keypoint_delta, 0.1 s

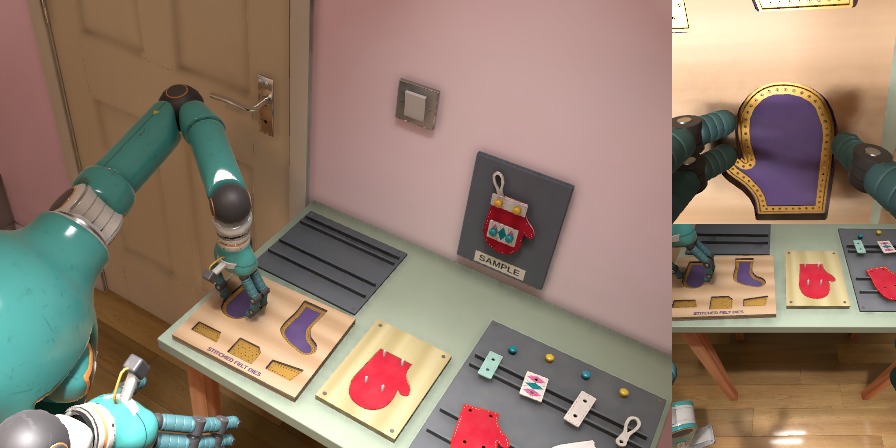R -161 766 557, 45 60 66, 85 -6 -52, 126, tips 0 -75 146, 12 74 147, -12 74 147. L -145 1027 1000, 2 100 -2, -82 3 58, 57, tips 0 38 145, 12 -36 146, -12 -37 146. Base. Camera 1053, 3 64 77, 100 -4 0

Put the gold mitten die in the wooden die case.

R500500500 L500494500491500506509500494t500508500i500491500m500491500 B500500500
